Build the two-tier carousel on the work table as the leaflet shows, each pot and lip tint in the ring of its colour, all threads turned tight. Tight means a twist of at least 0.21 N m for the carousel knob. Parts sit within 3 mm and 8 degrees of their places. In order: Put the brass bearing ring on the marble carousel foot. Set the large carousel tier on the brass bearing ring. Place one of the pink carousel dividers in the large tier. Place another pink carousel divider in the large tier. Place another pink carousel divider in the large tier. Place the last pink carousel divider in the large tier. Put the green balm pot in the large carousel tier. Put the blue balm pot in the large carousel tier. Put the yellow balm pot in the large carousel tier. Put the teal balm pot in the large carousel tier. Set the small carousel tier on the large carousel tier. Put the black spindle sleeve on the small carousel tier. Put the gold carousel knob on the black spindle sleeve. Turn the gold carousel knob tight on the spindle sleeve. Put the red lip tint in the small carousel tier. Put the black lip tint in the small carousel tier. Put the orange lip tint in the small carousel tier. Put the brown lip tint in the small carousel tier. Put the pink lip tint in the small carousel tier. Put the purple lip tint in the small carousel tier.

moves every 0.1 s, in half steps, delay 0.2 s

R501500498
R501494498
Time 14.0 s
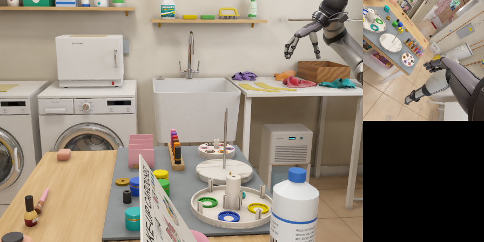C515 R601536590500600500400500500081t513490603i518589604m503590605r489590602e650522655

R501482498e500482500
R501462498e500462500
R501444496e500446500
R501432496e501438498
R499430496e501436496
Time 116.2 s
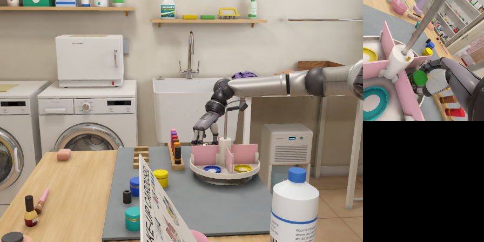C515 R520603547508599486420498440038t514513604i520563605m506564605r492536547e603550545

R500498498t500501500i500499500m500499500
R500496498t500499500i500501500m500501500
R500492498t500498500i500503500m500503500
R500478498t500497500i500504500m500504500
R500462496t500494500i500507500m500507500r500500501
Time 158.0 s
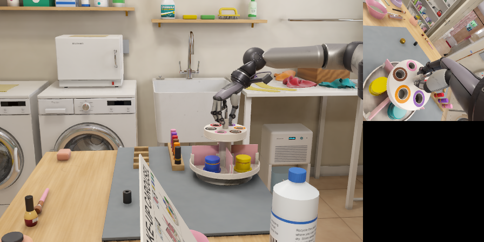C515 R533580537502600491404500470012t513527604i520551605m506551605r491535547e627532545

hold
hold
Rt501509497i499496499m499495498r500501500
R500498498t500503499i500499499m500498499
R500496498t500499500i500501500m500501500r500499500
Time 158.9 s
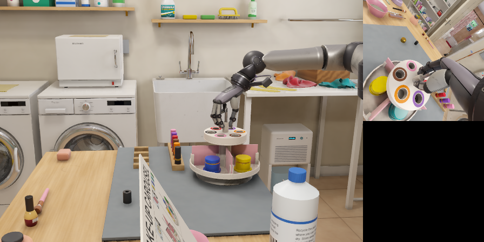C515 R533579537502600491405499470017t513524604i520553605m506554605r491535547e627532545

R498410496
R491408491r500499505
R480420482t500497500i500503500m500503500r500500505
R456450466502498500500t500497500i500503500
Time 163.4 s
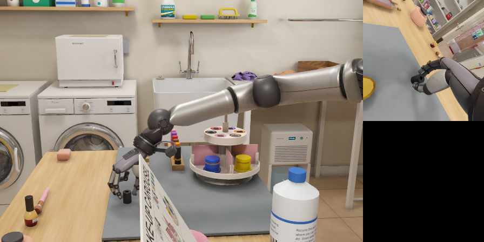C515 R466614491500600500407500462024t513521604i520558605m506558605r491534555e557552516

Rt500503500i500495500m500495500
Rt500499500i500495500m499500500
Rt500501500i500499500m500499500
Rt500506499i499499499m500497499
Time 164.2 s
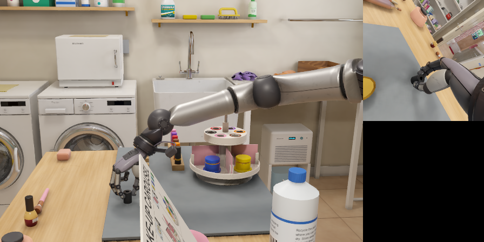C515 R466614491500600500407500462016t513524604i520553605m505553605r491534553e557552516

R523450512t500508498r500500498
R543436526i499496499r500500498
R567426543t500509498r500500498
R582420556t500510497i499495499m499495498r500501498
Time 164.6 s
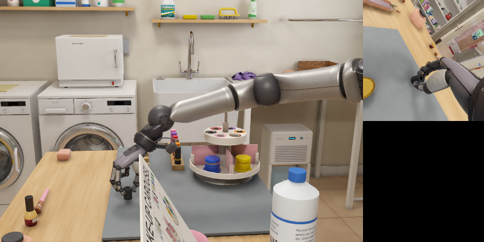C515 R467610492500600500407500462016t513524604i520553605m506553605r491534551e560549520

R593416561t501511497m499494498r500501498
R597414562r500501498
R599414562
R599414564r500501499
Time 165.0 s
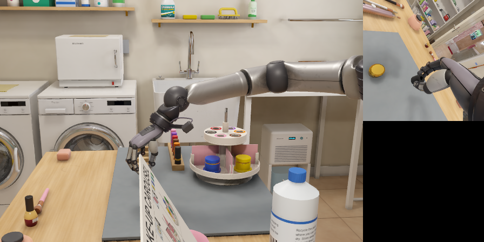C515 R479597500499600500407499463016t513524604i520552605m505553605r491535548e573541534

R599416566
R599416566e609458541
R601418566
R601418566
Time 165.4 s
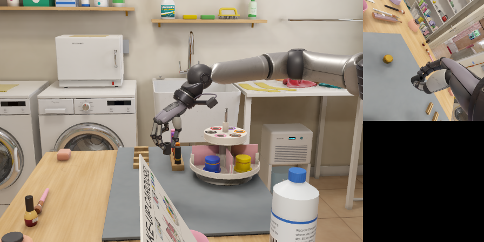C515 R495584511499600500407499463016t513524604i520552605m505553605r491536547e589535542

R601420566
R599420566
R600424568
R600428568
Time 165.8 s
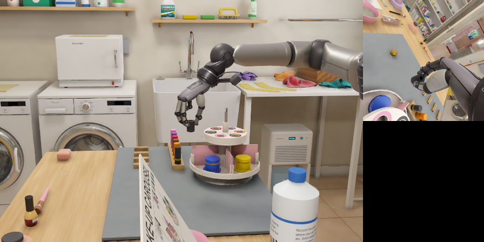C515 R511571522499600500407499463016t513524604i520552605m505553605r491536547e607529546

R593438563
R584450554
R562476540
R543498528
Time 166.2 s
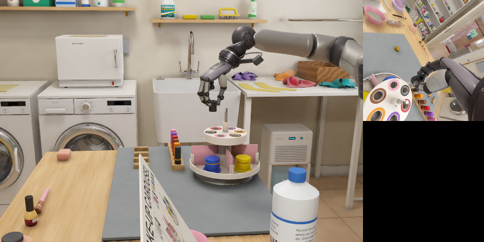C515 R526561532499600500407499463016t513524604i520552605m505553605r491536547e622528546

R522508514
hold
hold
hold
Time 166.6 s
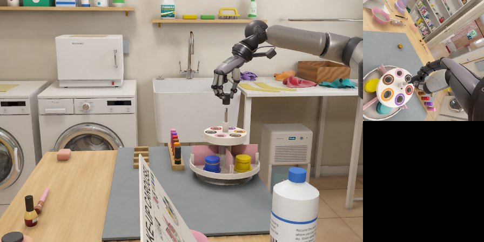C515 R533560537500600500407499462016t513524604i520552605m505553605r491536547e627529545

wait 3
R498500496
hold
hold
Rt500511497m500495498
hold
hold
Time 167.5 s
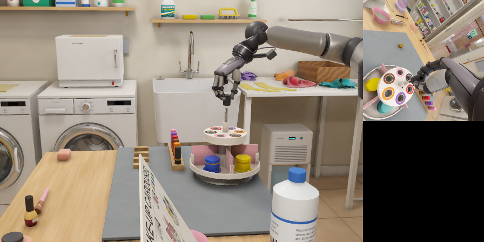C515 R533560537500600500407500462016t513524604i520552605m505553605r491536547e626529545

R500502498
R500506498
R500510498
R500512496
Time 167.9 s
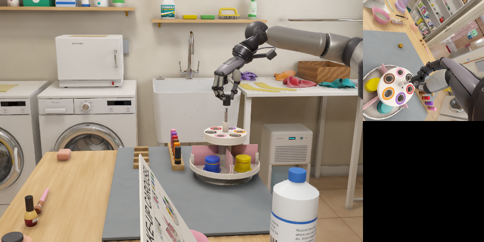C515 R533560537500600500407500462016t513524604i520552605m505553605r491536547e627529545

R498514496
R498514496
R500514496
R500514498
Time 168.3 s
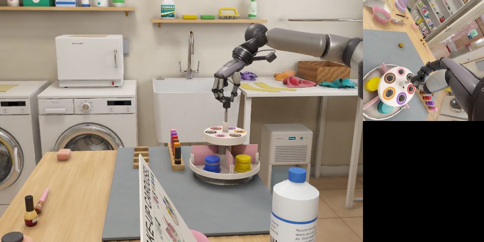C515 R533562537500600500407500462016t513524604i520552605m505553605r491536547e627529545

R500514498
R500514498
R500514498
R500514498
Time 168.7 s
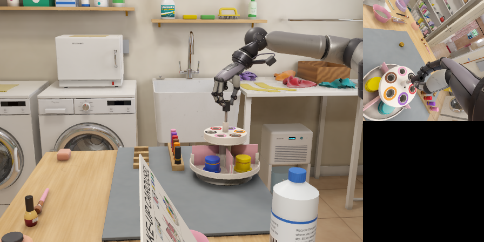C515 R533565537500600500407500462016t513524604i520552605m505553605r491536547e627530545

R500516498
R500516498
R500514496
R500514496
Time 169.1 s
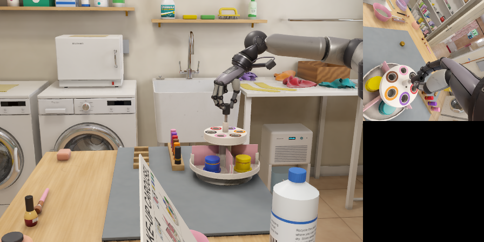C515 R533567537500600500407500462016t513524604i520552605m505553605r491536547e627530545

R500514496
R500514498
R500514498
R500514498
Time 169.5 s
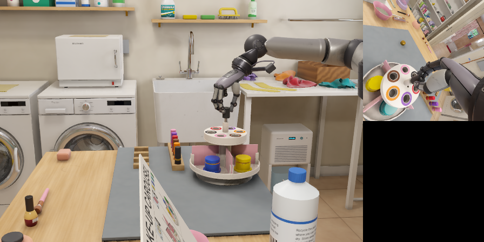C515 R533570537500600500407500462016t513524604i520552605m505553605r491536547e627530545

R500514498
R500510496
R500506496
hold
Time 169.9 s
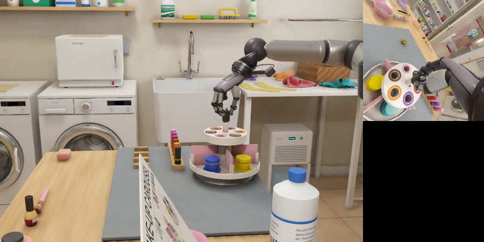C515 R533572537500600500407500462016t513524604i520552605m505553605r491536547e628531545

hold
hold
hold
Rt500507498i499496499m500497499
R500498498t500502500i500499500m500499500
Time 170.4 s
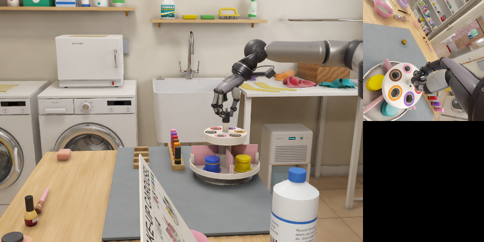C515 R533573537500600500407500462016t513524604i520552605m505553605r491536547e628531545

R500496498t500499500i500501500m500501500
R500494498t500498500i500503500m500502500
R500480498t500497500i500504500m500504500
R500462496t500495500i500507500m500507500r500500501
R497442494t500494500i500507500m500507500r500499504
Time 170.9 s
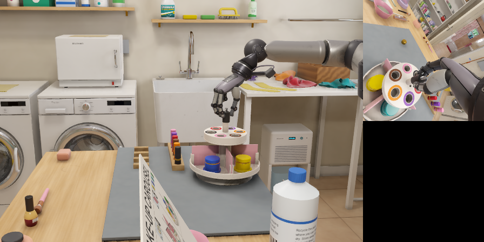C515 R533572537500600500407500462021t512522604i520555605m505555605r491536547e628531545

R493432489502496500500t500498500i500503500m500503500r500498505
R479446472502486500500t500492500i500508500m500508500r500498506
R463472454500476500500
R447506433500464500500r500500503
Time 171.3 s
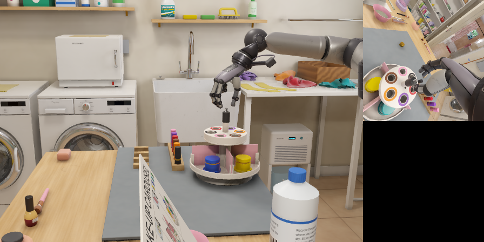C515 R532563536500600500408500460033t512517604i520562606m505562606r491534552e626529545

R437530418500458500500
R432548411500454500500
R430560407500452500500
R428566407500450500500
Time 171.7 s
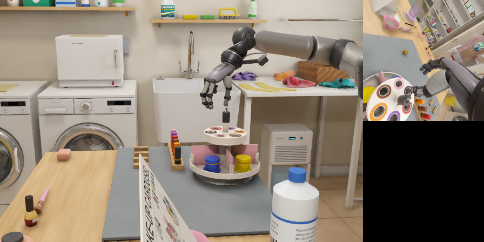C515 R523565525500600500419500442044t512511604i520567605m505568606r491534555e613531546

R428572405500450500500
R428576405502450500500
R430578407502452500500
R430580407500452502500
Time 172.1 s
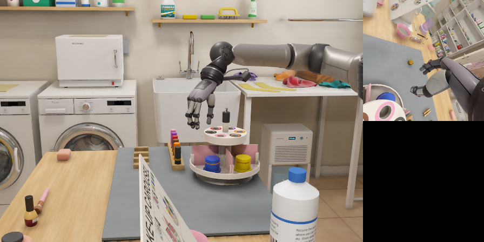C515 R511577510500600500438500422044t512511604i520567605m505568606r491534555e596534544

R432582409500452502500
R432584409500452502500
R432584411500454502500
R437582416502456502500
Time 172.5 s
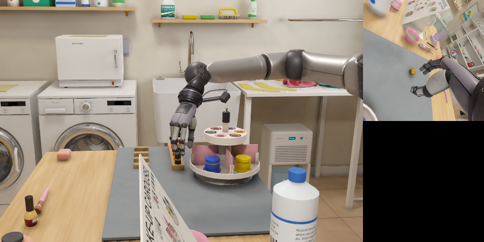C515 R498592494500600500464500407044t512511604i520567605m505568606r491534555e578538537

R444578425500462502500e409546415
R460568444500472500500
R476556464500482500500
R490536481
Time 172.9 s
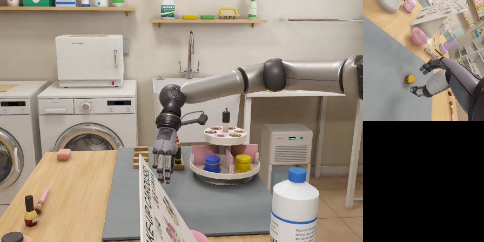C515 R490603484500600500482500402044t512511604i520567605m505568606r491534555e562545524

hold
hold
hold
hold
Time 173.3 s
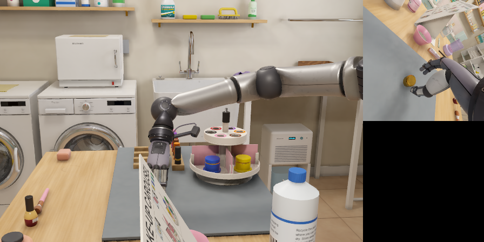C515 R489607482500600500486500401044t512511604i520567605m505568606r491534555e559547520

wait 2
R504496500
hold
R504496500
hold
R502498500
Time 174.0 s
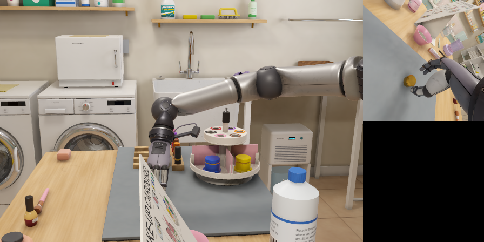C515 R489607482500600500486500401044t512511604i520567605m505568606r491534555e560547521

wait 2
R502512498
R504526498500498500500t500502500i500499500m500499500
R504540498t501506500i500497500m500497500
R502542498t500504500i500496500m500496500
R502538500t500503500i500498500m500498500
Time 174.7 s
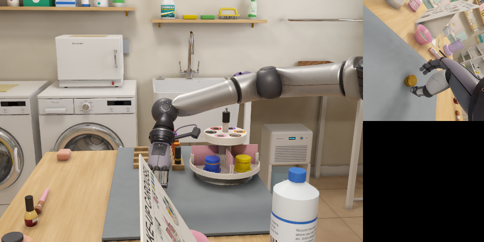C515 R489610482500600500486500401042t512513604i520566605m505567606r491534555e559548520

R502530500t500508499i499496499m500496499r500500499
Rt500502500i500498500m500498500r500499500
R502510500t500507499i500496499m500496499r500500499
R502502498t500497500i500501500m501500500r500500501
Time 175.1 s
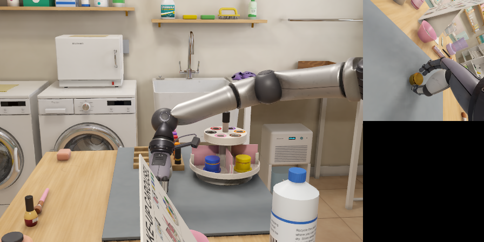C515 R489616482500600500487500401031t513519604i520562605m505563605r491534555e559550518

Rt500502500i500497500m500496500
Rt500498501i500497501m500496501
hold
Rm500495500
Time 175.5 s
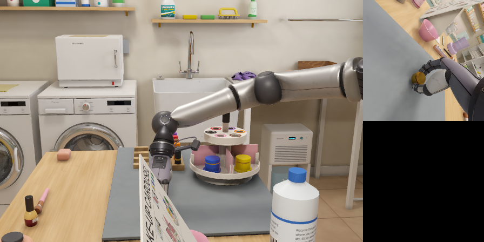C515 R489617482500600500487500401030t513519604i520561605m505560605r491534555e559550518

Rt500505499i500498499m500498499
Rt501510498i499496499m500496498r500500497
R502496500t501508498i500498499m500499498
R502484498t501507499i500497500m500497499
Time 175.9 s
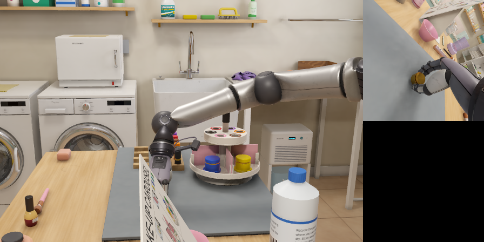C515 R489617482500600500487500401027t513519604i520558605m505558605r491534554e559550518

R504466496t500508499i500496499m500496499r500500498
R508442485500494500500i499495499r500500498
R517420472500486500500t500510498i499494498m500494498r500500498
R523400455500478500500t501512497i499493498m500494498r500500498
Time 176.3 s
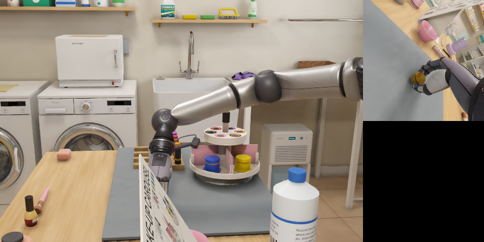C515 R489613481500600500487500401026t512519605i520558605m505558605r491534552e559549519

R530386445500472500500t501514497m500493498r500500498
R534378438500468500500t502515496r500501498e496468500
R536378436500466500500r500501498e493470495
R534386438500468500500r500501498e491476489
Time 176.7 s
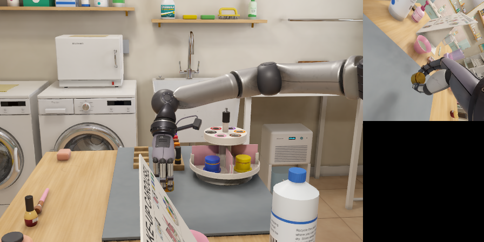C515 R493596474500600500501500400025t512520605i520558605m505557605r491534549e559543521

R532398442500470500500i499493499
R527420451500476500500
R520442462500480500500
R513466474
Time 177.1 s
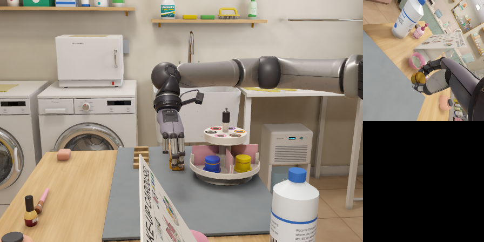C515 R498580465500600500517500402025t513520604i520558605m505557605r491535547e557539519

R508482485
R505492493
hold
hold
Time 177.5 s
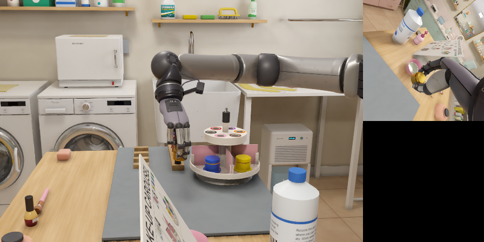C515 R499576461500600500522500403025t513520604i520558606m505557605r491535547e556538518

hold
B499498500
B496493500
B491485499
B486476498
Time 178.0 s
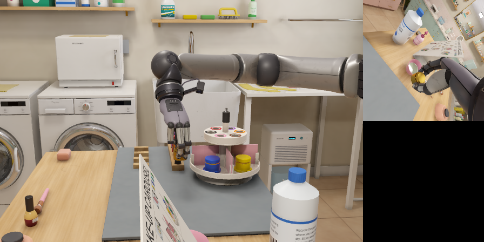C515 R500576463500600500523500403025t513520604i520558606m505557605r491535547e557538519

B482468498
B478461498
B475455498
B472450497
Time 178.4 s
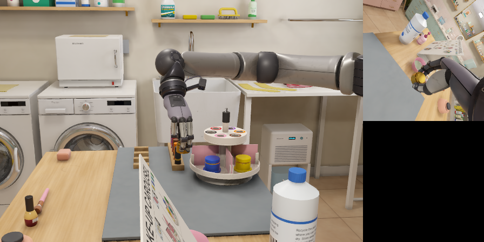C515 R502576481500600500522500402025t513520604i520558606m505557605r491535547e559538534

B469446497
B467443497
Rt500514497i499492498r500501499 B466441497
B466439497
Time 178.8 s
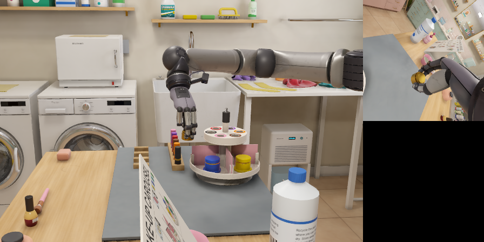C515 R505576506500600500521500402025t513520604i520558606m505557605r491535547e563538561

B466439497
B466441496
B467443496
B469446497
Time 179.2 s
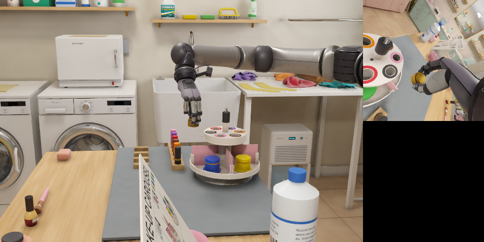C515 R510576537500600500520500402025t512520605i520558605m505557605r491536546e568538591

B472451498
B476457498
B479463498
B483470498
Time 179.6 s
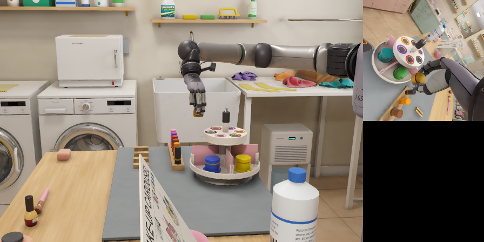C515 R514575563500600500519500402025t512520605i520558605m505557605r491536546e572538616

B487478499
B492486499
B497494499
hold
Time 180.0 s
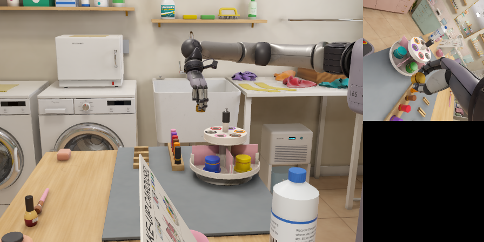C515 R516575575500600500519500402025t512520605i520558605m505557605r491536546e575538628

Rt502514496
hold
hold
hold
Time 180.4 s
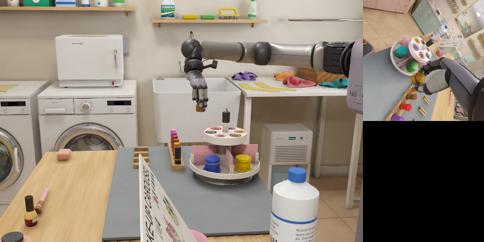C515 R516576574500600500519500402025t512520604i520558605m505557605r491536546e575538629

hold
hold
R507490489500496500500
R511482480500490500500
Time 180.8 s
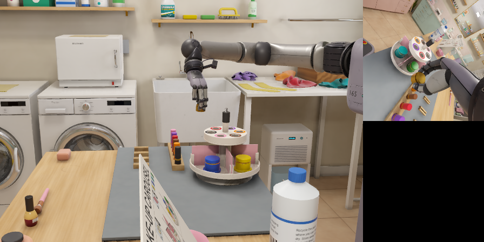C515 R516576575500600500519500402025t512520604i520558605m505557605r491536546e575538629

R521470461500480500500
R528464441500470500500
R536460424500462500500
R538460414500456500500
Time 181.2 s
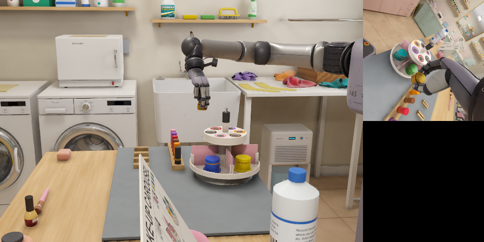C515 R518572570500600500527500404025t512520604i520558605m505557605r491536546e573537626

R542460409500454500500
R544460409500454500500e465490436
R544462409500454500500
R542464411500454500500
